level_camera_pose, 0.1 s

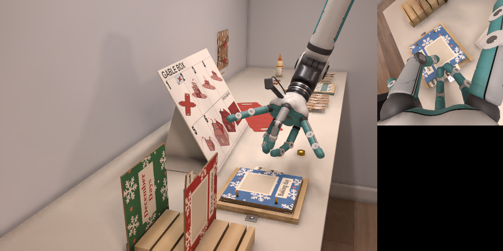R 190 354 862, -50 65 -57, 20 72 66, 16, tips 0 -16 146, 113 -37 129, 10 13 147, -9 13 147, -112 -36 130. Camera 1244, -1 32 95, 100 2 0
R548588465450565443520572566016t500500500i500500500m500500500r500500500l500500500

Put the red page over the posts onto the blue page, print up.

R542582456455569443501564577016r500499500l498499498
